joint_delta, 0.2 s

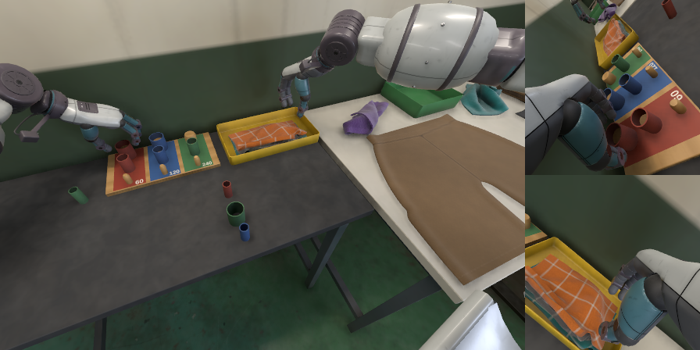R joints 113 79 -85 110 66 -57 37, 718 -461 127, 0 0 -100, 100 0 0, 52, tips 21 22 153, 30 94 154, 6 94 154. L joints 107 30 -76 72 102 -60 -66, 893 48 76, 26 -3 -97, 7 100 -2, 56, tips 21 -20 153, 29 -96 154, 6 -96 155. Torso joints 382. Head -32 49. Camera 220 -41 530, 56 -35 -75, -52 -85 0

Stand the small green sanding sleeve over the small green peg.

R499499499499499501501501t500500500i500500500m500499500 L514502499503507489508501t500500500i500500500m500501500 T501
